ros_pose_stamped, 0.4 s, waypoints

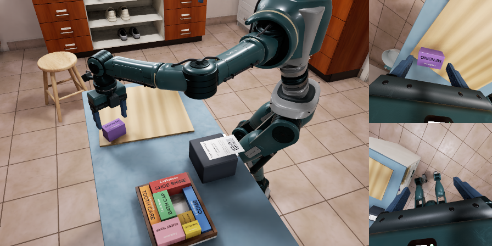R 404 -102 1165, 0 0 -100, 0 -100 0, 110. L 433 555 938, 1 0 -100, -34 -94 -1, 84. Base. Camera -123 1100 1560, 35 -67 -65, -88 -47 1
right_pose: {position: {x: 0.4041, y: -0.1021, z: 1.1653}, orientation: {x: -1.000, y: 0.001, z: 0.000, w: 0.000}}
right_gripper: {position: 0.1100}
left_pose: {position: {x: 0.4333, y: 0.5548, z: 0.9375}, orientation: {x: -0.985, y: 0.175, z: -0.004, w: 0.003}}
left_gripper: {position: 0.0840}
base: {forward: 0.0000, left: 0.0000, turn_left: 0.000}

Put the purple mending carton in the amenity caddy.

left_pose: {position: {x: 0.4312, y: 0.5557, z: 0.9182}, orientation: {x: -0.985, y: 0.175, z: -0.004, w: 0.003}}
left_gripper: {position: 0.0770}
base: {forward: 0.0001, left: 0.0001, turn_left: 0.000}
